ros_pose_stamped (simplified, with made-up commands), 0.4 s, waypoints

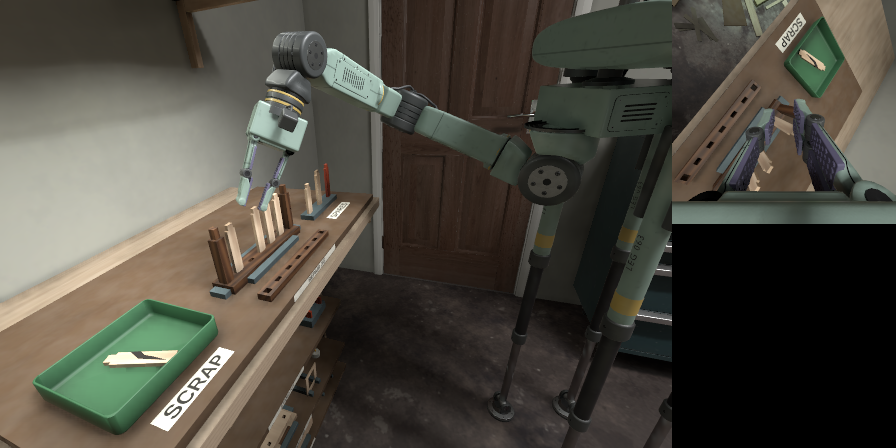R 829 155 193, 39 35 -85, 84 25 49, 24. Camera 686 659 370, 2 -90 -43, -100 1 -7
pose: {position: {x: 0.8294, y: 0.1554, z: 0.1932}, orientation: {x: 0.551, y: 0.789, z: 0.266, w: 0.060}}
gripper: {position: 0.0241}

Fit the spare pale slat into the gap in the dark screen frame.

pose: {position: {x: 0.7901, y: 0.0069, z: 0.1914}, orientation: {x: 0.680, y: 0.688, z: 0.252, w: -0.043}}
